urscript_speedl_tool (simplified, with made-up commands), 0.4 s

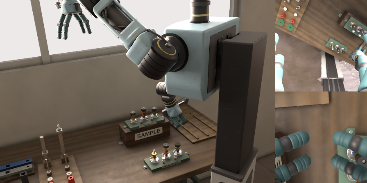R 172 665 1153, 30 95 7, 33 -3 -94, 26, tips 19 -21 109, 19 21 109, -19 21 109, -19 -21 109. L -273 171 1113, 0 100 0, 60 0 80, 112, tips 19 66 131, 19 -66 131, -19 -66 131, -19 66 131. Base. Camera 777, -2 37 93, 100 5 0

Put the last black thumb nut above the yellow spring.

right: speedl(in_tool([0.113, -0.186, 0.061, -0.04, 0.03, 0.16]), a=5)
right: rq_move(197)
right: set_thumb([0.000, 0.000, 0.000])
right: set_index([0.000, 0.000, 0.000])
right: set_middle([0.000, 0.000, 0.000])
right: set_ring([0.000, 0.000, 0.000])
left: speedl(in_tool([0.000, 0.001, 0.000, 0.00, 0.00, 0.00]), a=5)
left: rq_move(0)
left: set_thumb([0.000, 0.000, 0.000])
left: set_index([0.000, 0.000, 0.000])
left: set_middle([0.000, 0.000, 0.000])
left: set_ring([0.000, 0.000, 0.000])
set_base([0.000, 0.000, 0.000])
